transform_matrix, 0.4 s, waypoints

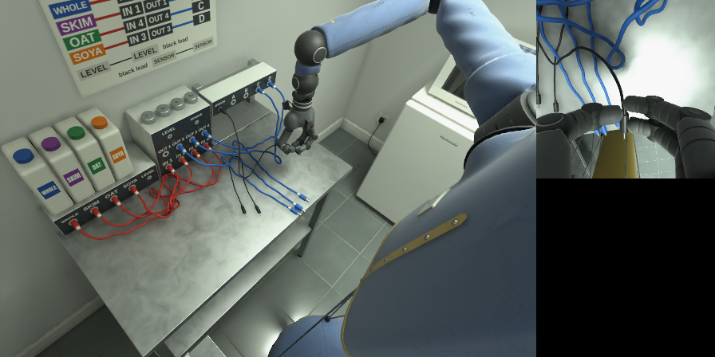R 554 -324 134, -9 5 -99, -38 -93 -1, 3, tips 0 -15 158, 15 6 160, -15 13 160. Base. Camera 244 391 898, 31 -55 -77, -80 -59 10
matrix: 0.922 -0.376 -0.093 0.554 -0.373 -0.927 0.050 -0.324 -0.105 -0.011 -0.994 0.134; gripper: 0.003; thumb: 0.000 -0.015 0.158; index: 0.015 0.006 0.160; middle: -0.015 0.013 0.160
base: 0.000 0.000 0.000

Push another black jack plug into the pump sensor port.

matrix: 0.561 -0.824 -0.078 0.593 -0.814 -0.566 0.130 -0.294 -0.152 -0.009 -0.988 0.197; gripper: 0.000; thumb: 0.000 -0.011 0.155; index: 0.015 0.002 0.158; middle: -0.015 0.008 0.158
